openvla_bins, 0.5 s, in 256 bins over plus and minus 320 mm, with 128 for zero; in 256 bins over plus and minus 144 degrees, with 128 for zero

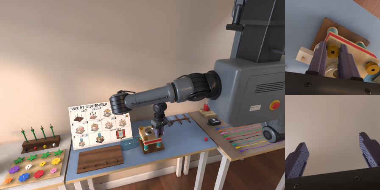R 607 -225 1260, -28 -67 69, -86 50 14, 94. L 109 260 1088, 2 90 44, -83 26 -50, 24. Base. Camera 845, -2 -90 -44

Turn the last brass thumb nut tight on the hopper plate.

128 128 128 128 128 128 255 128 128 128 129 147 138 0 128 128 128
